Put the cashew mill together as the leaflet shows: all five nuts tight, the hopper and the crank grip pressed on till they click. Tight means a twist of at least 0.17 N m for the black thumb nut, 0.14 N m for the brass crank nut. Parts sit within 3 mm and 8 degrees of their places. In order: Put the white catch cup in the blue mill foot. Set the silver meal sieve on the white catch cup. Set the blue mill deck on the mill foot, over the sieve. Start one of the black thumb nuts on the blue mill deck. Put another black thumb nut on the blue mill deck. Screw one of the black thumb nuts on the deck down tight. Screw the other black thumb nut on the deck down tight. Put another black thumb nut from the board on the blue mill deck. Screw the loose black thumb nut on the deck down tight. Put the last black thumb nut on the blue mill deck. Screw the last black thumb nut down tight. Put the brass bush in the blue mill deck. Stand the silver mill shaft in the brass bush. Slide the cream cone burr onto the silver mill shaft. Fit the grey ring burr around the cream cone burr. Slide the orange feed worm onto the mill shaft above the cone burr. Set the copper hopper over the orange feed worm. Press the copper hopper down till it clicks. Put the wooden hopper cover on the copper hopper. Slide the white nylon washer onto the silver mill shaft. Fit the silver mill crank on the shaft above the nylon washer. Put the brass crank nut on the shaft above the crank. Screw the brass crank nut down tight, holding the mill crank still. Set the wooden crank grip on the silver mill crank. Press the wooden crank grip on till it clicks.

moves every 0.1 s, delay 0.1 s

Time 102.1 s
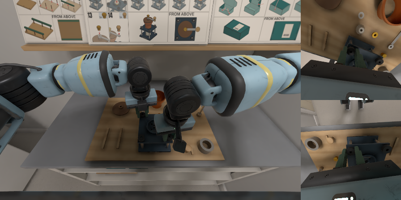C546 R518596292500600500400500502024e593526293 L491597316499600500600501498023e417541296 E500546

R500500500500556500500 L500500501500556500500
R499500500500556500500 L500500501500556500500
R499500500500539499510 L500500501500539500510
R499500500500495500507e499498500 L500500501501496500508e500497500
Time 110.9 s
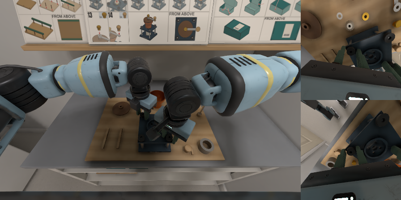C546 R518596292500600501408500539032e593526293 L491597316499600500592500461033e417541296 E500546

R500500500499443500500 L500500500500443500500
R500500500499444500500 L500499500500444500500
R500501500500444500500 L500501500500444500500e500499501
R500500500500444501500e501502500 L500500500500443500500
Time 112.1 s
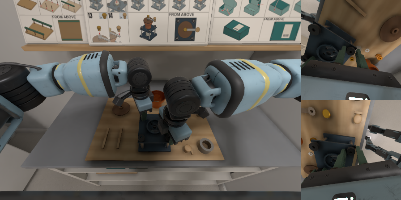C546 R518596292500600501547500411032e594531294 L491597317499600500453500588031e417540296 E500546

R500500500500443500500 L500499500500443500500
R500500500500445500500e501501500 L500499500500445500500
R500500500500462500500 L500500500500462499500
R500500500500485500500 L500500500500485499500
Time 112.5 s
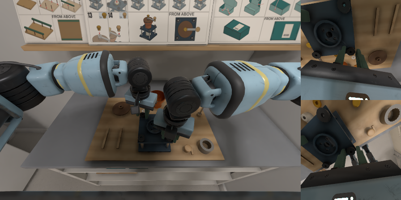C546 R518596292500600501598500483032e594533294 L491597317499600500401499517031e417539296 E500546

hold
R500500500500500500500
hold
R500500500500502500487 L500500500500502500487
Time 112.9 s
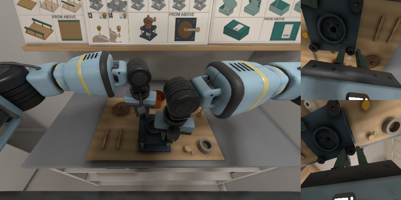C546 R518596292500600500599500489032e594533294 L491597317500600500401500511031e417540296 E500546

R500500500500519500500 L500501500500519501500
R500500500500542500500 L500501500500541501500e502499501
R500500500500554500500e498497500 L500501500500554500500
R500500500500556500500 L499501500500557500500
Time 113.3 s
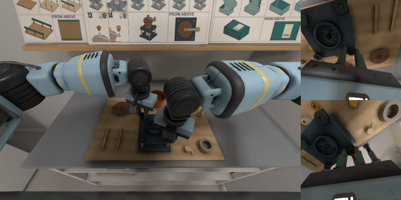C546 R518596292500600500581500441024e594532294 L491597316500600500419500558024e417539296 E500546

R500500500500557500500e499494499 L499501500500557500500
R500500500500557500500 L499501500500557500500
R500500500500557500500 L499501500500557500500
R500500500500557499500e498495500 L499501500500556501500e500499500
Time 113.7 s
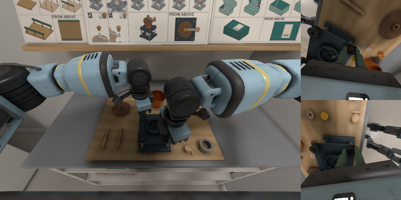C546 R518596292500600500509500400024e594531294 L491597316500600500491500600024e417541296 E500546

R500500500500557499500 L499501500500556501500
R500500500500556500500 L499501500500556500500
R500500500500556500500e499495499 L499501500500557500500e500501500
R500500500500557500500 L499501501500557500500
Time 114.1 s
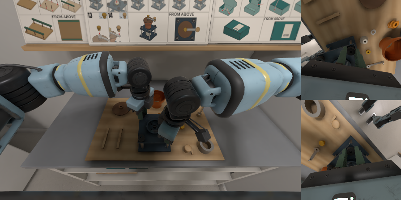C546 R518596292500600500431500427024e594529294 L491597316500600499569501573024e417541296 E500546

R500500500500557500500 L499501501501557500500
R500500500500556499500e498494500 L499501501501556500500e500500500
R500500500500557499500 L499501501500557500500
R500500500500557499500 L499501501500557500500
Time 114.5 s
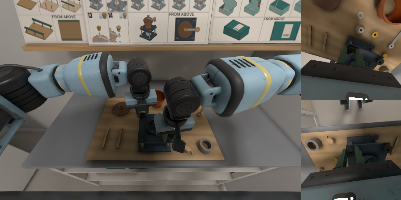C546 R518596292500600500400500504024e593527293 L491597316500600499600500496024e417541296 E500546

R500500500500557500500e498493499 L500500501501557500500e500500500
R500500500500557499500 L500500501501556500500
R500500500500551499510 L500501501500551500510
R500500500500514500508 L500500501500514500508
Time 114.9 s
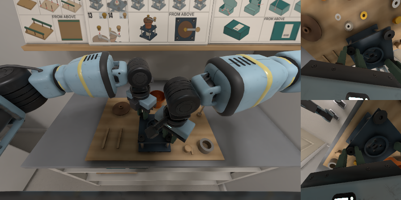C546 R518596292500600500435500576028e593524293 L491597317499600499565500424031e417542296 E500546

R500500500500470500500e500502500 L500500500500470500500e500497500
R500500500500448500500 L500500499500448500500
R499500500500443500500 L500500500501444500500
R500500500500443500500e501504501 L500500500500444500500e500498500
